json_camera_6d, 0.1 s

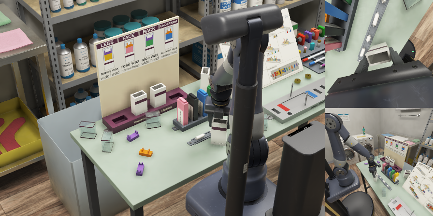R 218 62 1869, 6 70 72, 97 12 -20, 58. Base. Camera 1245, -2 -81 -59
{"arm": {"position": [0.218, 0.062, 1.869], "rotation": [0.227, -0.708, 0.668, 0.972, 0.123, -0.200], "gripper": 0.058}, "base": [0.000, 0.000, 0.000]}

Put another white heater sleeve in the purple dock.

{"arm": {"position": [0.218, 0.054, 1.865], "rotation": [0.219, -0.709, 0.670, 0.974, 0.118, -0.194], "gripper": 0.050}, "base": [0.000, 0.000, 0.000]}
